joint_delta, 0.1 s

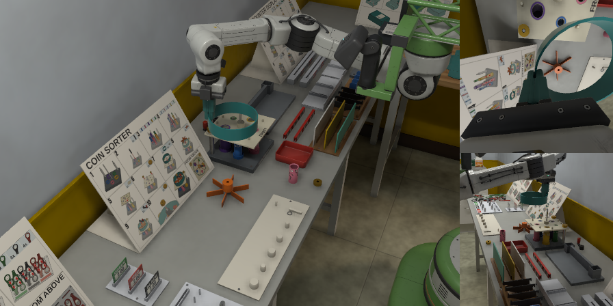R joints 0 103 -93 53 -79 96 129, 869 316 233, 1 0 -100, -97 -24 -1, 3. Torso joints 333. Base. Camera 228 1434 1098, 36 -70 -62, -89 -45 -1

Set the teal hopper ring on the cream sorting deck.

R557513515521505517468497 T498 B500500500
